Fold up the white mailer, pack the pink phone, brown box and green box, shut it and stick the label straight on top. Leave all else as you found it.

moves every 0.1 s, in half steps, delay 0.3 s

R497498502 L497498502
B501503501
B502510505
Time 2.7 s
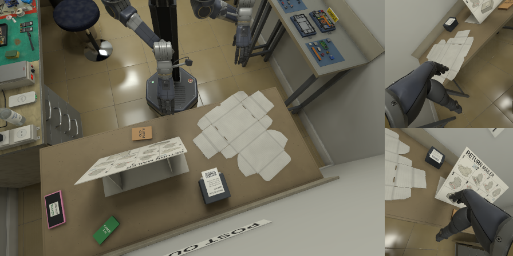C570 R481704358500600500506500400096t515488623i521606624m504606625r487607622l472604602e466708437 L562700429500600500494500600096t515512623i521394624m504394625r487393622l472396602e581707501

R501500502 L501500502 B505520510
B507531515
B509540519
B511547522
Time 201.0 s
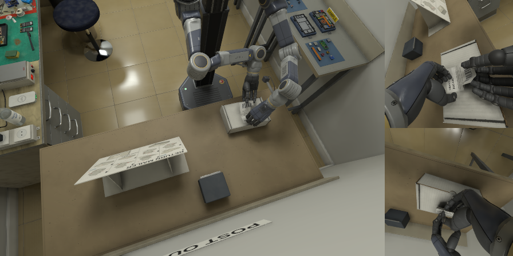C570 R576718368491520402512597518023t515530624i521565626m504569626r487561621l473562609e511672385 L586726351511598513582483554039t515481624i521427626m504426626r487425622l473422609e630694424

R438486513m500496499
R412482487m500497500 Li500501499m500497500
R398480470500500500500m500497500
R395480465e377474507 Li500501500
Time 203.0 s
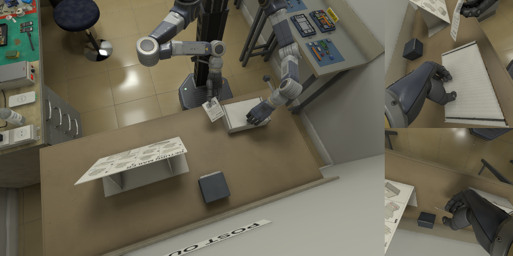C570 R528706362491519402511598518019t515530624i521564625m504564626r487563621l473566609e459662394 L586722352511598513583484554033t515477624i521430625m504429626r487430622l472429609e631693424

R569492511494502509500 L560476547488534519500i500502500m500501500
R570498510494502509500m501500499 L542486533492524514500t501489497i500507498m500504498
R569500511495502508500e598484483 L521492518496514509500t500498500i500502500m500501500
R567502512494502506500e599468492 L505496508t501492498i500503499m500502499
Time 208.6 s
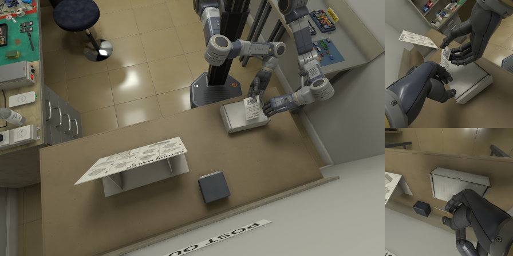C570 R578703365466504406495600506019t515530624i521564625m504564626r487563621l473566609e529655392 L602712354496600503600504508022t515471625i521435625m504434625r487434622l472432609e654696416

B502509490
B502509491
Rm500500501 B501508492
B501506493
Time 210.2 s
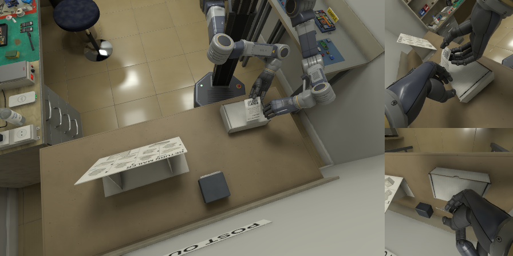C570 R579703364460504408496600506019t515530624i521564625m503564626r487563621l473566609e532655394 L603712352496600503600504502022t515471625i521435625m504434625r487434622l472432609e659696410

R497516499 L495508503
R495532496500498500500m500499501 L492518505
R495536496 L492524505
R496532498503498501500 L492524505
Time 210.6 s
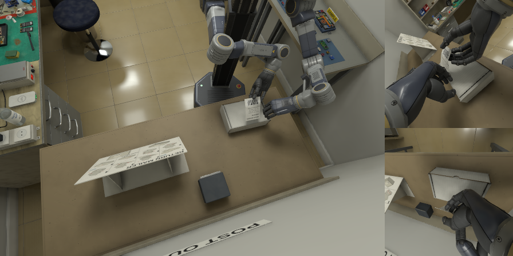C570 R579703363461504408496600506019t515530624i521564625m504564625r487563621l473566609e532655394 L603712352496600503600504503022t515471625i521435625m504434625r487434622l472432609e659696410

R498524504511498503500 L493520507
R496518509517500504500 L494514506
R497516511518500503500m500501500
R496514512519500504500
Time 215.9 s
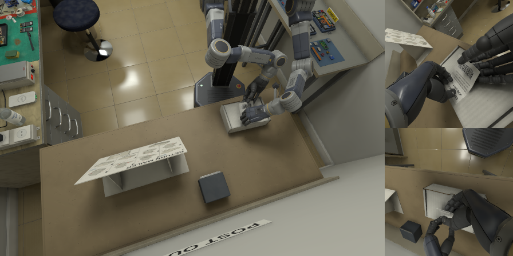C570 R577719369461527412489593534018t515530624i521564625m504563625r487563621l473566609e531662394 L580727348503600500600497502020t515471624i521436625m504435625r487434622l472432609e645698406

R483494532e493484500 Li499495501m499497502
R474490530
R449484516500494500500 Li500494501
R422480497500486500500
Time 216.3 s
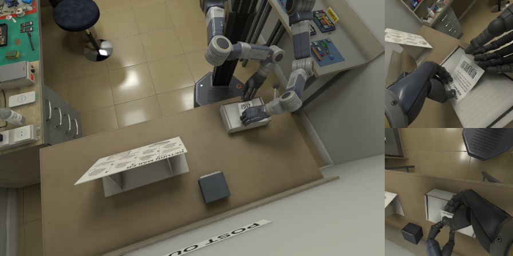C570 R574718375461527412489593534018t515530624i521564625m504563625r487563621l473566609e531657394 L580727348503600500600497502022t515472625i521436625m504435625r487434622l472432609e645697406

R401478477500478500500
R388480464500474500500e356450538
R385480459500474500500e351444560
R386480458500474500500e354448583 Lt500499501m500496503
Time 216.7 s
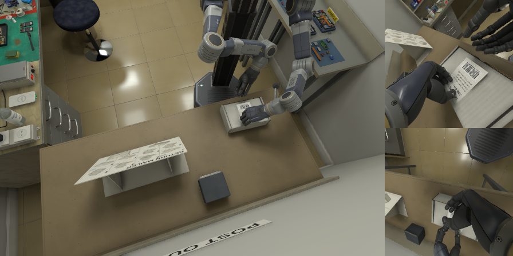C570 R562714378468527409486593533018t515530624i521564625m504563625r487563621l473566609e512652395 L580727348502600500600498502023t515472624i521435625m504435625r487434622l472432609e645697406

R386480458501472502500e356464605 Li500494502
R393480461501474502500e366502617
R433486476498484501500e418520580
R476494492e473514529
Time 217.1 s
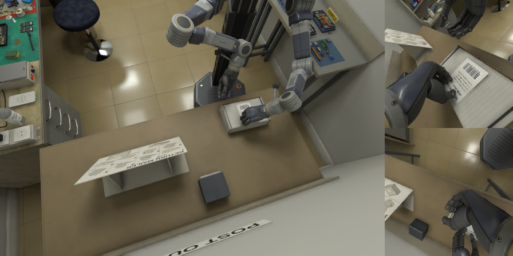C570 R540710370484527405481593530018t515530624i521564625m504563625r487563621l473566609e488643407 L580727348503600500600497502022t515472624i521435625m504435625r487434622l472432609e646697406

Li501494501
Lm500494502
Li501494501
hold
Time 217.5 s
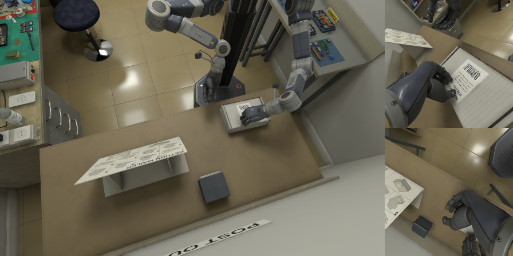C570 R526707364497527404477593527018t515530624i521564625m504563625r487563621l473566609e469643423 L580727348503600500600497502021t515471625i521435626m504436625r487434622l472432609e646697406

R500502500
hold
R502502499
Lt500501499
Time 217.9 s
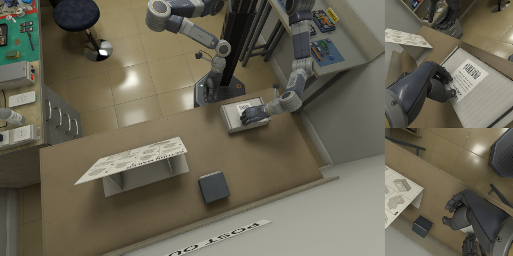C570 R526707364496527404476593527018t515530624i521564625m504563625r487563621l473566609e469644423 L580727348503600500600497502022t515471625i521434625m504435625r487434622l472432609e646697406

Li500495501
Lm499494503
L502508503t500508500i500486500m499485502r500492500l500492500
L502496503t500509501i500483500m499482502r500491500l500491500
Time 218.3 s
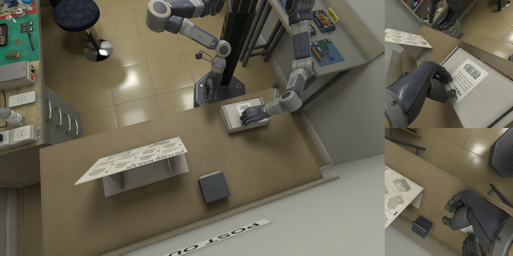C570 R526708364496527404477593527018t515530624i521564625m504563625r487563621l473566609e469644423 L580727348503600500600497502022t515472624i521434625m504435625r487434622l472432609e646697406

L511490507503486493500i500485499m499482501
L527490516507464489500t500503500i500499499m500488500
L539490525508448486500i500506500m500498500
R503496505500500500500 L543492527507442484500i500507501m501507500
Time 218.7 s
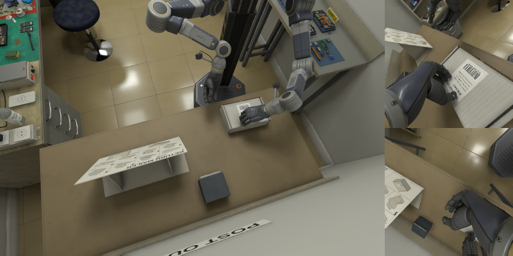C570 R526708363496527404477593527018t515530624i521564625m504563625r487563621l473566609e469644423 L581726348505600501600495507046t515480625i521419625m503419627r487426622l473424609e646697406

R502498503 L533498519506454487500m501509499
L518510510503476493500i500502500m500507499
L505514504501490497500
L501510502
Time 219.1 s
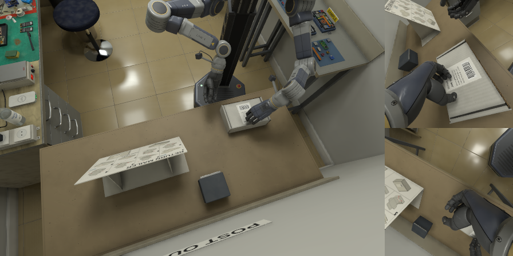C570 R526708364496527404477593527018t515530624i521564625m504563625r487563621l473566609e469644423 L589725353513599510589484542042t515481624i521425626m504422626r487425622l473423609e652701410

L504502502502500499500
L505492504m500500501
L499488517502496499500
L488490545500486500500
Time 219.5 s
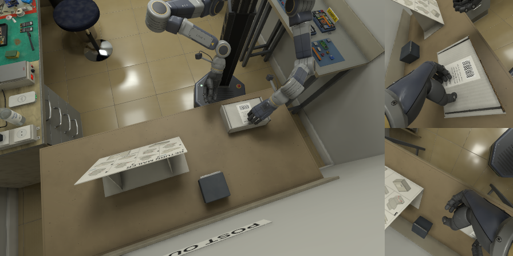C570 R526708364496527404477593527018t515530624i521564625m504563625r487563621l473566609e469644423 L589726354513599510587483547040t515481624i521426625m504426625r487425622l473423609e652702411

L486502553500482500500
L492512536
L499516513500496500500
L501510502
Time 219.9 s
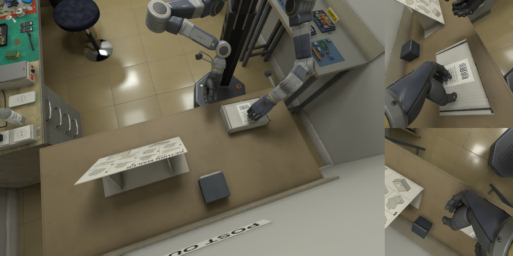C570 R526708363496527404477593527018t515530624i521564625m504563625r487563621l473566609e469644423 L588725360513598512584483552040t515481624i521426625m504426626r487425622l473423609e653704413

L503500501
L503490501
L485486498502494499500m500498500
L451490493500484500500m500499500
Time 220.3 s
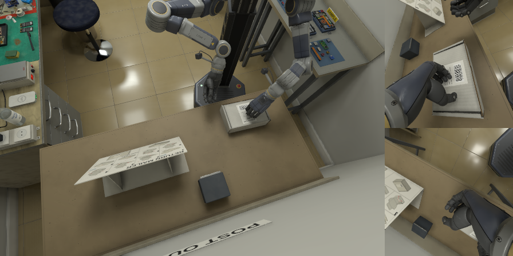C570 R526708364496527404477593527018t515530624i521564625m504563625r487563621l473566609e469644423 L587726362512599512582483555039t515481624i521426625m504427625r487425622l473423609e653707415

L444502493500484500500
L467514497500490500500
L493516500
L501508502
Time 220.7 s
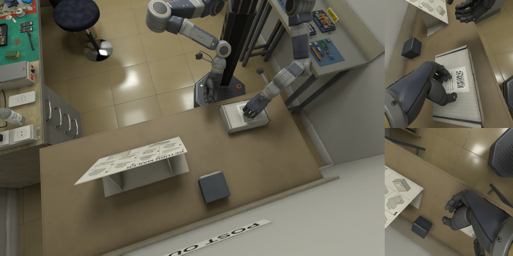C570 R526708364496527404477593527018t515530624i521564625m504563625r487563621l473566609e469644423 L581725361512598513577483561040t515481624i521426625m504425625r487425622l473423609e650705413

L504500502
L502490503
L497486521500494500500
L486492556500484500500e503514512
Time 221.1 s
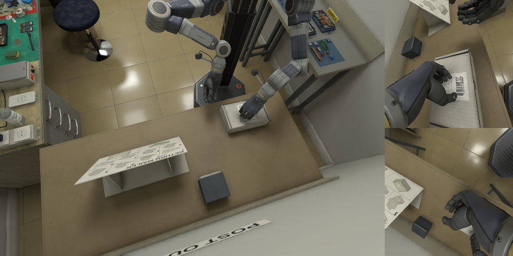C570 R526708364496527404477593527018t515530624i521564625m504563625r487563621l473566609e469644423 L578726360511598513576483563040t515481624i521426625m504426625r487425622l473423609e647705412

L486504563500482500500
L492514536500490500500
L500514512
L501510502
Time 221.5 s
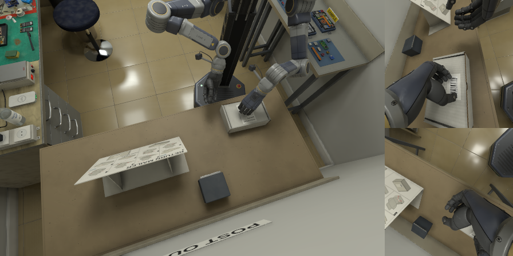C570 R526708364496527404477593527018t515530624i521564625m504563625r487563621l473566609e469644423 L576725368510598514571483569040t515481624i521426625m504425625r487425622l473423609e647707413

L503500501
L504488502m500499501
L519484507500494500500
L548490517500482500500
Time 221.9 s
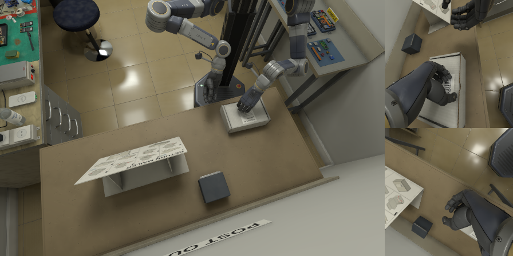C570 R526708364496527404477593527018t515530624i521564625m504563625r487563621l473566609e469644423 L575727370509599514569483571039t515481624i521427625m504426625r487425622l473423609e647709415

L554504518500480500500
L530514510
L509516504
hold
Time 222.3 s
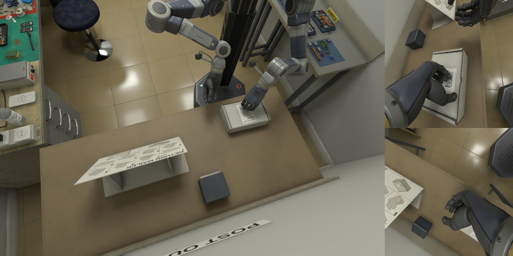C570 R526708364496527404477593527018t515530624i521564625m504563625r487563621l473566609e469644423 L582725372508598515562483576040t515481624i521426625m504425626r487425622l473423609e649710417

L499500503
L501488502
L501484502
L501488502
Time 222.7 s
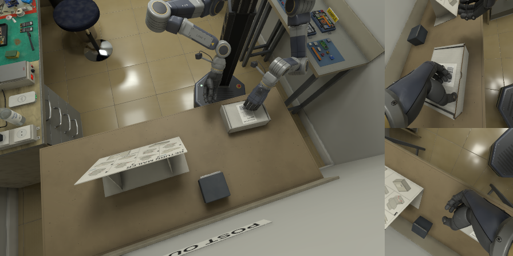C570 R526708364496527404477593527018t515530624i521564625m504563625r487563621l473566609e469644423 L584727373508599515561483578040t515481624i521426625m504426625r487425622l473423609e651713421

hold
hold
hold
hold
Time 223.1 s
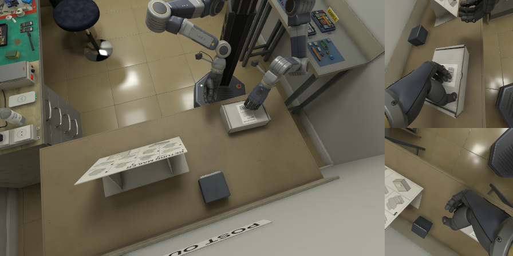C570 R526708364496527404477593527018t515530624i521564625m504563625r487563621l473566609e469644423 L584724373508598516561483577040t515481624i521426625m504425626r487425622l473423609e651712419

hold
L504500502
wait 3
R491490489t500492500i500508500m500509500r500509500l500508500 L519456507495496503500t500508500i500491500m500492500r500491499l500491500
R481482477t500483500i500517500m500515500r500517500l499517500e486506516 L540418515490494506500t500517500i500483500m500483500r500483500l500486499e525482491
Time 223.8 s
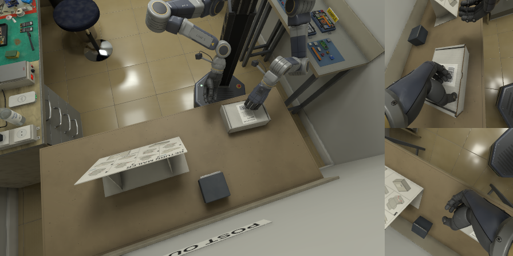C570 R526708364496527404477593527018t515530624i521564625m504563625r487563621l473566609e469644423 L584725373508598516561483577040t515481624i521426625m504425626r487425622l473423609e651712419

R482484478t500476500i500523500m500520500r500524500l500523499e485516517 L571426526481490512500t500523500i500477500m500479500r500479500l500482496e544502524
R488490489t500474500i500525500m500523500r500520501l499523496e488520510 L597452534476484515500t500522499i500480499m500477499r500481500l500484494
R497492495t500475499i500525499m500525501r500525500l500518493 L611464537473482517500t500515498l500489495
Rt500482498i500517498m500521500 L612466538471482518500i500493499r500492499l500493497
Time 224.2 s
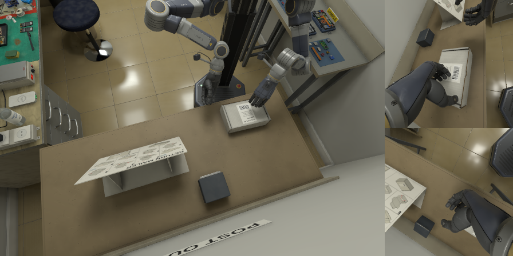C570 R523706360496527404477593527042t515519625i521576626m504575625r487576622l472579610e468644425 L590714374504599510559490580065t515493625i521413626m504413626r487412622l472411609e654710418

Rm500512499r500512499l500507496 L612468538471484518500r500495500
R499500503 L602472535475484516500l500498499
L563484522485490510500
L521494508
